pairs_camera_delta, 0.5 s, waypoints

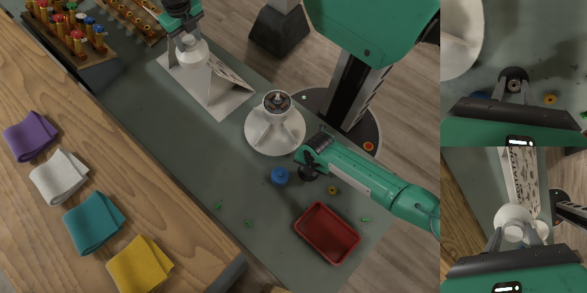R -89 -302 917, 12 38 92, 77 -61 15, 51. L 302 80 1082, 12 38 92, 87 41 -28, 33. Camera 1076, -11 -39 -92

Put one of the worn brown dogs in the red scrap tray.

R: position x=+0 y=+0 z=-1 rotation rx=+0.0 ry=-0.1 rz=+0.0 grip=-10 | L: position x=-2 y=-6 z=-14 grip=+12
